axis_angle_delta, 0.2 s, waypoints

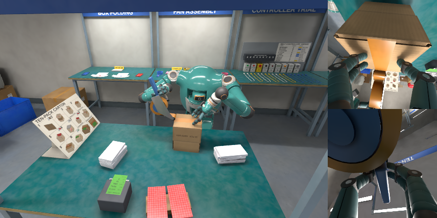R 601 -148 363, 97 10 22, -20 86 47, 16, tips 0 -17 144, 12 15 146, -12 17 146. L 556 87 206, 7 -58 -81, 97 22 -7, 66, tips 0 42 146, 12 -41 146, -12 -41 147. Base. Camera 1481 287 765, -81 -36 -46, -40 92 -1

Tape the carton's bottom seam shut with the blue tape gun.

right position: -0.7 3.4 1.9; rotation: -0.98 -0.18 0.00 11.7; gripper: 0.1; thumb: 0.0 2.4 -1.2; index: 0.0 -1.4 -0.5; middle: 0.0 -1.7 -0.6
left position: 0.0 -0.1 -0.8; rotation: 0.88 -0.29 -0.38 0.4; gripper: 6.7; thumb: 0.0 0.2 0.0; index: 0.0 0.1 0.1; middle: 0.0 0.0 0.0
base: 0.0 0.0 0.0
